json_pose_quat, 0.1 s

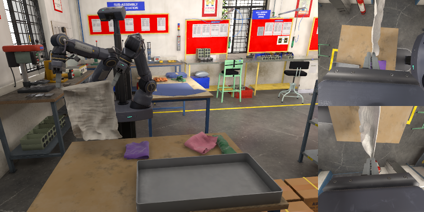R 506 -266 445, 21 -13 -97, 97 18 18, 2. L 506 15 443, 14 -50 -86, -99 -4 -13, 2. Base. Camera 1581 164 665, -95 7 -32, 9 100 -3
{"right": {"position": [0.506, -0.266, 0.445], "rotation": [0.122, 0.640, 0.759, 0.019], "gripper": 0.002}, "left": {"position": [0.506, 0.015, 0.443], "rotation": [0.134, 0.683, -0.680, 0.232], "gripper": 0.002}, "base": [0.000, 0.000, 0.000]}

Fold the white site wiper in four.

{"right": {"position": [0.500, -0.278, 0.434], "rotation": [0.129, 0.644, 0.754, -0.003], "gripper": 0.000}, "left": {"position": [0.500, 0.004, 0.432], "rotation": [0.134, 0.681, -0.681, 0.232], "gripper": 0.000}}
